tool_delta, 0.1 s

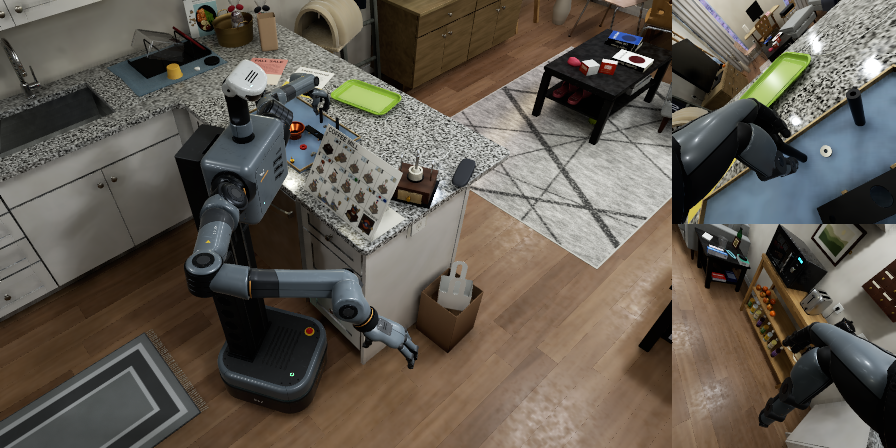R 109 1180 706, 0 100 0, 97 0 -24, 96, tips 16 -13 122, 29 106 123, 6 107 124, -18 107 121. L -106 1417 2160, 0 100 0, -75 0 -66, 32, tips 17 -23 124, 26 -71 124, 6 -71 124, -13 -40 67. Base. Camera 1494, -2 71 70, 100 2 0

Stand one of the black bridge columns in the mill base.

R500500500500500500500t500501500i500501500r500500500 L500500501500500500501t500500500i500500500m500500500r500500500 B500500500
